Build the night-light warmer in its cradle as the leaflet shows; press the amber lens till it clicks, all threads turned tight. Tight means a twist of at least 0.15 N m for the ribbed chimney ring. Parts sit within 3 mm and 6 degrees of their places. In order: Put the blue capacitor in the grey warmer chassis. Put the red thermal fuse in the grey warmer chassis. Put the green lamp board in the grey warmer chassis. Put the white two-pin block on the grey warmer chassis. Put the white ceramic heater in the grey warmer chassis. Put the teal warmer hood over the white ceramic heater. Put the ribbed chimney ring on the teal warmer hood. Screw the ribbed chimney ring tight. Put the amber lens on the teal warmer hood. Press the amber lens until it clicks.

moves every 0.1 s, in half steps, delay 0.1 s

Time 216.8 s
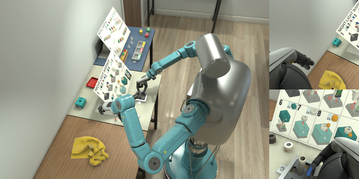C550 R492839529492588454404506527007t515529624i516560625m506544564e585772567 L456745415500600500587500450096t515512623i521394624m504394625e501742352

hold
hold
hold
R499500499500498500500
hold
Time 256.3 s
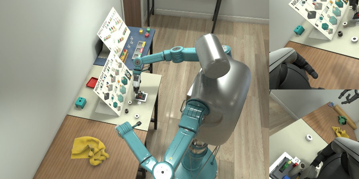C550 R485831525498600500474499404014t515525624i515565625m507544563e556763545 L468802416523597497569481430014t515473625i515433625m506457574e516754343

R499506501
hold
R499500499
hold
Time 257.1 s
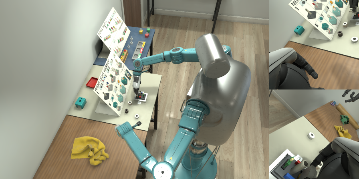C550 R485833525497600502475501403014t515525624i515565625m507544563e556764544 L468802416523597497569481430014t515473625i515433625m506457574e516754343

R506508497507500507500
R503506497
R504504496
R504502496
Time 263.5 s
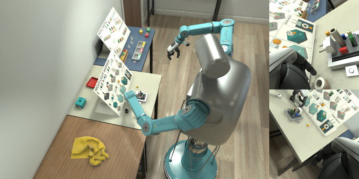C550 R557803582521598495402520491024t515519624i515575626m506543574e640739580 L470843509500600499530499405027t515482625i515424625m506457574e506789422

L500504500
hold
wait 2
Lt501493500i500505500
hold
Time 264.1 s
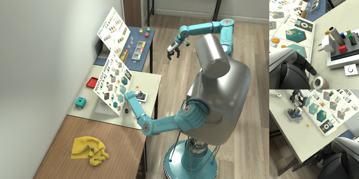C550 R557803582521598495402520491024t515519624i515575626m506543574e640739580 L470844509500600499530499405027t515482625i515424625m506457574e506789422

hold
Lt500495500i500505500
Lt500496500
Lt500496500i500505500
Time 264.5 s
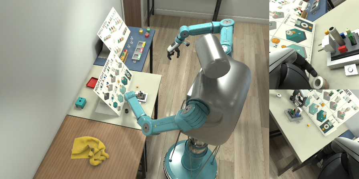C550 R557803582521598495402520491024t515519624i515575626m506543574e640739580 L470844509500600499530499405018t516475625i515429625m506457574e506789422

Lt500495500i500505500
Li500505500
Lt499500500i500501500
Lt500496499i500504499m500500499
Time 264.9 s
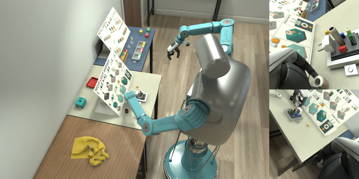C550 R557803582521598495402520491024t515519624i515575626m506543574e640739580 L470844509500600499530499405011t516471625i515433626m506457574e506789422

Lt500492498i501508498m500500497
Lt501491497i501509497
Lt500490497i501510497m500500497
Li501509498m500500497
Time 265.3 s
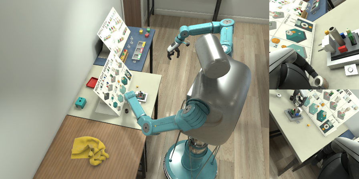C550 R557803582521598495402520491024t515519624i515575626m506543574e640739580 L470844509500600499530499405010t516470624i515434625m506456572e506789422

Lm500500497
Lm500500497
hold
L500498500t501491498m500500497
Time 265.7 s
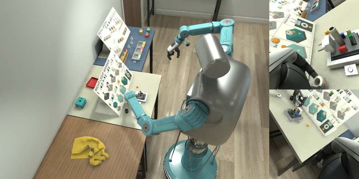C550 R557803582521598495402520491024t515519624i515575626m506543574e640739580 L470844509500600499530499405010t515470624i515434625m506456569e506789422

L500484500
L499468499500498500500
L493452490500494500500m500500497
L487442476500492497500
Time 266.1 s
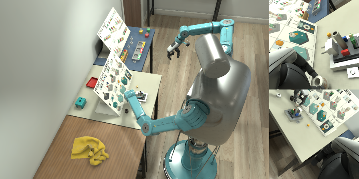C550 R557803582521598495402520491024t515519624i515575626m506543574e640739580 L470839509500600499531499405010t516470624i515434625m506456566e506789421

L478436459500490497500
L473434445499488496500m500499499
L474438438499486496500
L480440438499486496500
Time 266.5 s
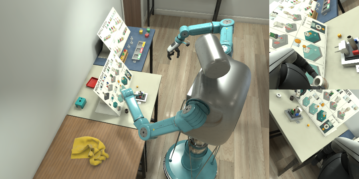C550 R557803582521598495402520491024t515519624i515575626m506543574e640739580 L465826500502600499539498408010t516470624i515434625m506456563e502787414

L488448449497490497500
L495458465497492497500
L500476483
hold
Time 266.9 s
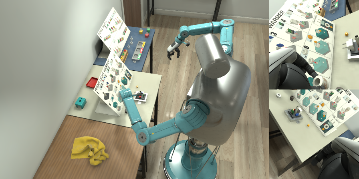C550 R557803582521598495402520491024t515519624i515575626m506543574e640739580 L463816490504600498546497411010t516470624i515434625m506455563e499785406

L500500500500500500500
hold
hold
B500502495
B501509482
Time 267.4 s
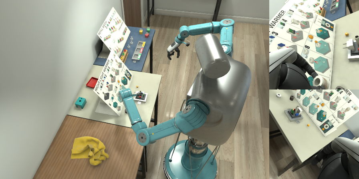C550 R557803582521598495402520492024t515519624i515575626m506543574e640739580 L463816490504600498546497411010t516470624i515434625m506455563e499785405

B503518465
B504526450
B505529441
B505529441
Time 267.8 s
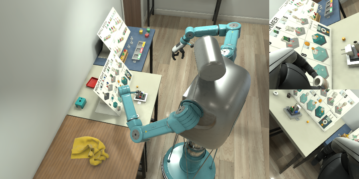C550 R567803578520598493402520503024t515519624i515575626m506543574e648739570 L463816499504600498535497406010t516470624i515434625m506455563e491785409

B504526448
B503519462
B502510480
B500505489
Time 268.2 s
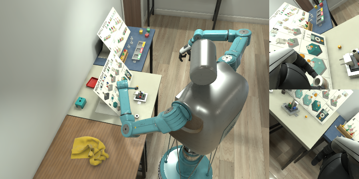C550 R579803573519598490404520517024t515519624i515575626m506543574e659739551 L464816509503600497521497402010t516470624i515434625m506455563e478785417

B498509481
B498518464
B498526448
B497530441
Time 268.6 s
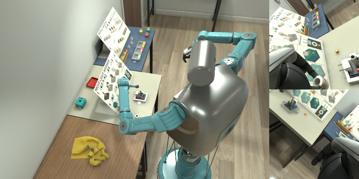C550 R587803569518598488405520525024t515519624i515575626m506543574e663739542 L467816514503600497513497401010t516470624i515434625m506455563e474785421

B497529442
B498525450
B498518464
B499509482
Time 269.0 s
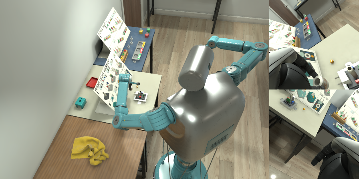C550 R600803557516598486411520540024t515519624i515575626m506543574e671739518 L473816523503600497497497400010t516470624i515434625m506455563e464785430

B498505489
B496509478
B493518460
B490525447
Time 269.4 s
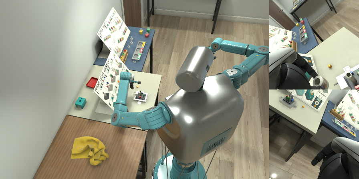C550 R604803554515598485412520544024t515519624i515575626m506543574e674739508 L476816525502600496492496400010t516470624i515434625m506455563e462785434

B489529441
B490528443
B492522452
B494514468
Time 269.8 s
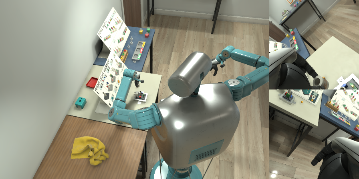C550 R617803536512598483421520558024t515519624i515575626m506543574e678739480 L486816529502600496476497403010t516470624i515434625m506455563e457785442

L501500501 B497507485
B497505488
B493509475
Lt499492498i501510497 B487517457
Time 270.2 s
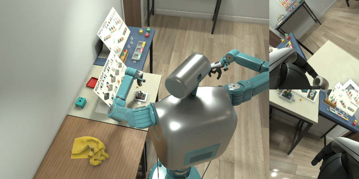C550 R623803528511598482426520564024t515519624i515575626m506543574e679739468 L491816532501600496468496405010t516470624i515434625m506455563e455785446

R499498496500502500500 B483523445
R499498496 B482525440
B484523444
B487518455
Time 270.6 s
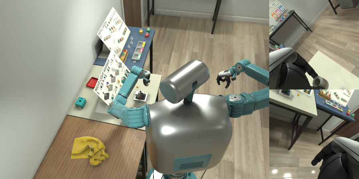C550 R633803505508598480438520576024t515519624i515575626m506543574e679739440 L504816531501600496453497412010t515470624i515435625m506455563e455785453

B492511472
hold
hold
hold
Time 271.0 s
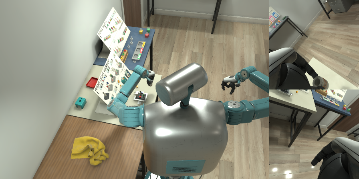C550 R636803496506598480444520580024t515519624i515575626m506543574e677739423 L510816530500600496446497416010t515470624i515435625m506455563e455785457

hold
hold
hold
hold
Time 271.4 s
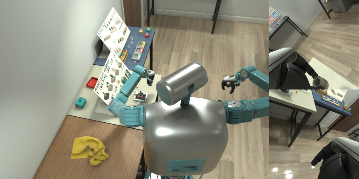C550 R636803496506598479444520580024t515519624i515575626m506543574e677739424 L510816531501600496447497415010t515470624i515435625m506455563e455785457

L484500496501500501500
L465500488
L440502478503498503500t501491498
L425504474504496501500
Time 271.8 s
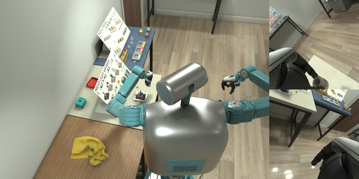C550 R636803496506598479444520580024t515519624i515575626m506543574e677739424 L505816529500600497447497415010t515470624i515435625m506455563e452785455

L429510472504496499500
L443516478504496499500
L467522488503496500500
L489524494
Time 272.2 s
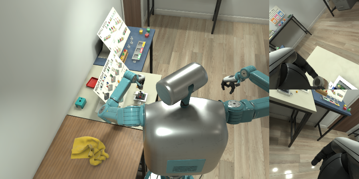C550 R636803496506598479444520580024t515519624i515575626m506543574e677739424 L491818524500600500450500414010t515471624i515435625m506455563e441785445

L499520499
L500514500
L500508500
hold
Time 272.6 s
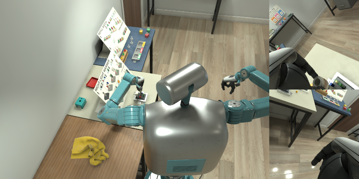C550 R636803496506598479444520580024t515519624i515575626m506543574e677739424 L491822524500600500450500413010t515471624i515435625m506455563e441786443

hold
hold
L500500500499500499500
L499502499497498497500
hold
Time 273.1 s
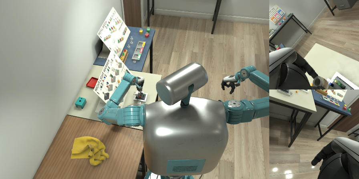C550 R636803496506598479444520580024t515519624i515575626m506543574e677739424 L491822524500600500450500413010t515471624i515435625m506455563e441786443

L499504499
L499506499
L499508499
L500510500
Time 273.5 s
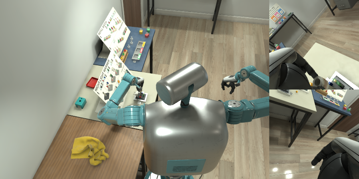C550 R636803496506598479444520580024t515519624i515575626m506543574e677739424 L491823524501600499451500413010t515471624i515435625m506455563e441787443

L500512500
L501512501
L501510501
L500510500
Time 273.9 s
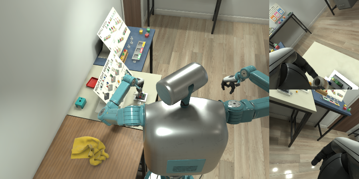C550 R636803496506598479444520580024t515519624i515575626m506543574e677739424 L491826524501600499451500413010t515471624i515435625m506455563e441787442

L500512500
L500512500
L500512500
L500512500
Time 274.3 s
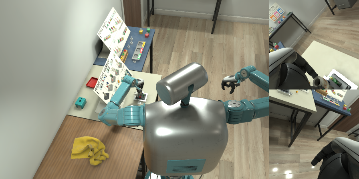C550 R636803496506598479444520580024t515519624i515575626m506543574e677739424 L491828524501600499451500413010t515471624i515435625m506455563e442788442

L500512500
L500512500
L500512500
L500512500
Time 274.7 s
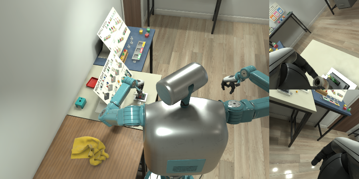C550 R636803496506598479444520580024t515519624i515575626m506543574e677739424 L491831524501600499451500413010t515471624i515435625m506455563e442789441

L500512500
L500510500
L500510500
L500512500
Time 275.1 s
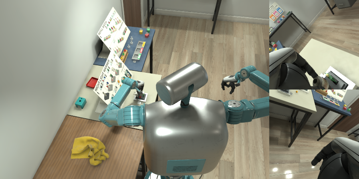C550 R636803496506598479444520580024t515519624i515575626m506543574e677739424 L491833524501600499451500413010t515471624i515435625m506455563e443789441

L500512500
L500512500
L500510500
L500512500
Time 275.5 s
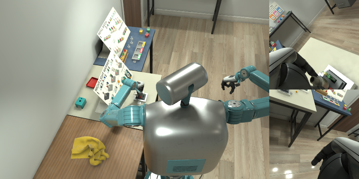C550 R636803496506598479444520580024t515519624i515575626m506543574e677739424 L491835524501600499451500413010t515471624i515435625m506455563e443790441

L500512500
L500510500
hold
hold
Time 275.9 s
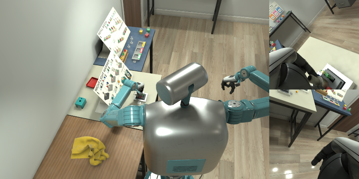C550 R636803496506598479444520580024t515519624i515575626m506543574e677739424 L491837524501600499451500413010t515471624i515435625m506455563e444790440

Lt500495499i501504499
Lt500501500i500501500
Li500499500
Lt500502500i500498500
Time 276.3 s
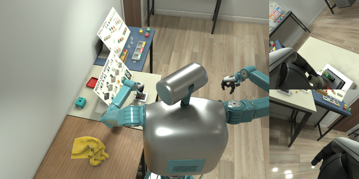C550 R636803496506598479444520580024t515519624i515575626m506543574e677739424 L491837524501600499451500413012t515472625i515435625m506455563e444790440

Lt500502500i500497500
Lt500503500i500497500
Lt500507500i500493500m500501504
Lt500507499i500492500m500502507
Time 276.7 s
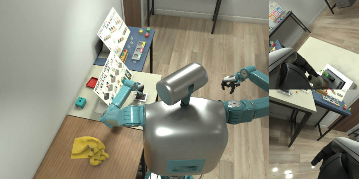C550 R636803496506598479444520580024t515519624i515575626m506543574e677739424 L491837524501600499451500413015t515474625i515432625m506455563e444790440

Lt500507500i500492501m500502508
Lt500502500m500500506
Lt500499500i500501500m500499505
Li500503500
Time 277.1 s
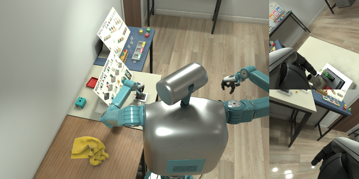C550 R636803496506598479444520580024t515519624i515575626m506543574e677739424 L490838524501600499451500413026t515481624i515424626m506457571e444790440

Li500504500m500499503
Li500502500m500499503
hold
L501498499t500503500i500497500m499500503
L501484499t500509500i500491500
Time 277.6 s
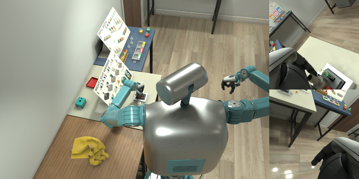C550 R636803496506598479444520580024t515519624i515575626m506543574e677739424 L490837524501600499451500413023t515479624i515428625m506456574e444790440

L500462500t500514500i500486500
L499434501500500500500t500517500i500483500m500500499
L494414500t500518500i500483500
L484402499t500513500i500488500
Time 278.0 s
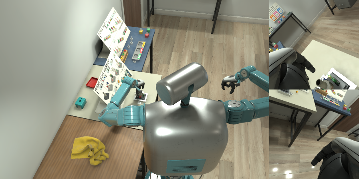C550 R636803496506598479444520580024t515519624i515575626m506543574e677739424 L490827524501600499451500413046t515494624i515411626m506456576e442789441

L473396496
L459398493499502501500m500500499
L448402493500502503500
L442406494
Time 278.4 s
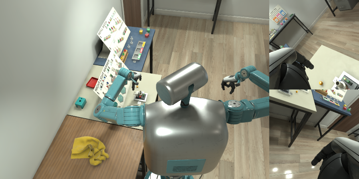C550 R636803496506598479444520580024t515519624i515575626m506543574e677739424 L484806523500600499450499413061t515505624i515402626m506456575e436781444

L435410492500502503500
L431414491501502504500
L425420491501502504500
L419424488501502504500
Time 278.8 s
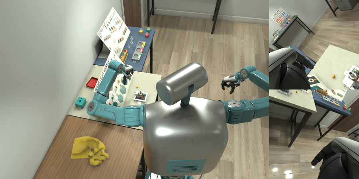C550 R636803496506598479444520580024t515519624i515575626m506543574e677739424 L470787521498600501449499414061t515505624i515402626m506456574e428771444

L415428490504502504500
L411436488504504504500
L407442490503504506500
L402450488504502507500
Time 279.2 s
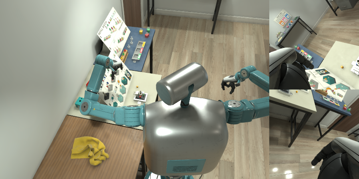C550 R636803496506598479444520580024t515519624i515575626m506543574e677739424 L451773519495600503447500415061t515505624i515402626m506456574e421762440

L399456488504502507500
L395468487504502507500
L392478487504500507500
L391494488504500510500
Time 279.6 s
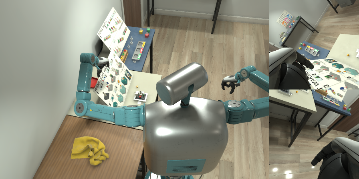C550 R636803496506598479444520580024t515519624i515575626m506543574e677739424 L430765516491599507446501416061t515505624i515402626m506456574e415755435

L391508488504500510500
L395524490506500508500
L399540488506498508500
L407556490504498510500
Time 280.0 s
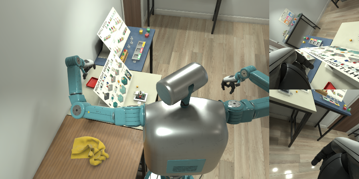C550 R636803496506598479444520580024t515519624i515575626m506543574e677739424 L407767514485598511446501416061t515505624i515402626m506456574e413751430

L415570492506496511500
L428582494506496511500
L438590495506494511500
L449598495506492511500
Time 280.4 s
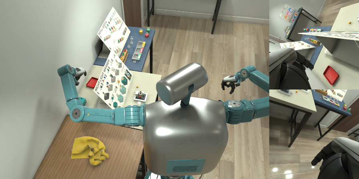C550 R636803496506598479444520580024t515519624i515575626m506543574e677739424 L391780513479597514447501415061t515505624i515402626m506456574e412754425

L456602496506490511500
L466606498506490511500
L473608499504488510500
L482606499504486510500
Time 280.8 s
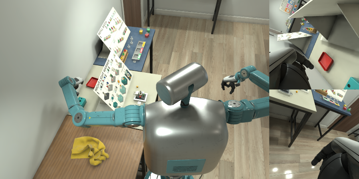C550 R636803496506598479444520580024t515519624i515575626m506543574e677739424 L381801512471594516453500412061t515505624i515402626m506456574e414761422

L489600500503484511500
L494584500502486510500
L499564501501490507500
L500544500501492504500
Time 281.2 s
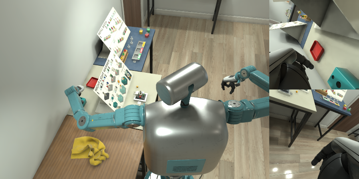C550 R636803496506598479444520580024t515519624i515575626m506543574e677739424 L378823512462592514463499407061t515505624i515402626m506456574e418771421

L501530499500494503500
L501516499
hold
hold
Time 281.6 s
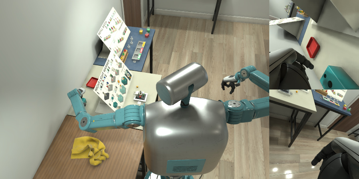C550 R636803496506598479444520580024t515519624i515575626m506543574e677739424 L378829512460591513466499406061t515505624i515402626m506456574e420774422

hold
L497512500503498500500
L496528501
L497536500
L499532501501500501500
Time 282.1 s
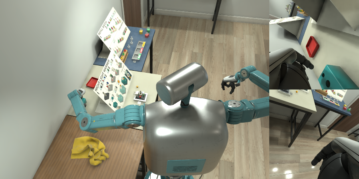C550 R636803496506598479444520580024t515519624i515575626m506543574e677739424 L378832512460591514467500406061t515505624i515402626m506456574e421775422

L500526500
L501520499
L500512500
L500508500
